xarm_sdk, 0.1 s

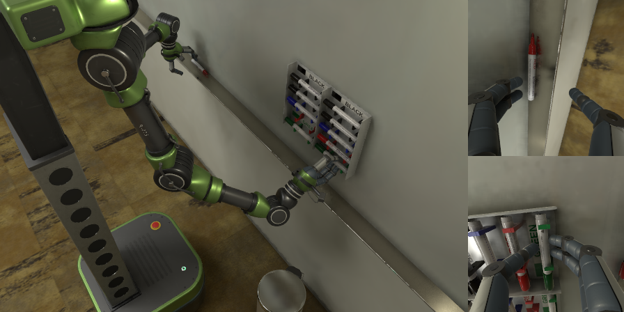R 600 -444 160, 100 0 0, 0 1 -100, 17, tips 0 -20 144, 12 13 146, -12 14 146. L 560 422 36, 55 0 -84, -84 0 -55, 73, tips 0 46 146, 12 -44 147, -12 -45 147. Base. Camera -117 -976 1153, 36 56 -75, 83 -56 -2
right.set_servo_cartesian([599.9, -444.1, 159.5, -90.2, 0.6, -90.3])
right.set_gripper_position(112)
right.move_thumb(0.0, -20.1, 144.0)
right.move_index(11.5, 13.2, 146.0)
right.move_middle(-11.5, 14.0, 146.2)
left.set_servo_cartesian([560.4, 422.1, 35.5, -146.9, 0.1, -89.8])
left.set_gripper_position(493)
left.move_thumb(0.0, 45.7, 145.6)
left.move_index(11.5, -44.3, 146.8)
left.move_middle(-11.5, -44.7, 146.7)
base.move(0.0, 0.0, 0.0)

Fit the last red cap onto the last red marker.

right.set_gripper_position(133)
right.move_thumb(0.0, -20.1, 144.6)
right.move_index(11.5, 17.7, 146.1)
right.move_middle(-11.5, 17.5, 146.0)
left.set_servo_cartesian([560.4, 422.1, 35.5, -146.9, 0.0, -89.8])
left.set_gripper_position(496)
left.move_thumb(0.0, 45.2, 145.2)
left.move_index(11.5, -44.2, 146.8)
left.move_middle(-11.5, -45.3, 146.5)
base.move(0.0, -0.1, 0.0)
